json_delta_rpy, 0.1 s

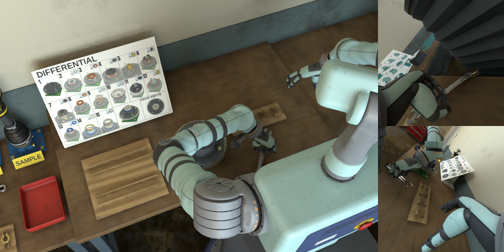R 421 -270 153, 0 1 -100, 50 87 1, 81, tips 13 -8 104, 18 86 105, 4 86 105. L 297 -75 25, 1 -4 -100, 59 81 -3, 4, tips 15 -26 90, 15 -48 92, 5 -37 54. Base. Camera -170 375 1180, 49 -18 -85, -37 -93 -1

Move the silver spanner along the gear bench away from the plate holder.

{"right": {"grip": 0.99}, "left": {"position": {"x": 2.9, "y": -6.3, "z": 0.2}, "rotation": {"roll": -0.3, "pitch": -0.1, "yaw": -3.5}, "grip": 0.01}}
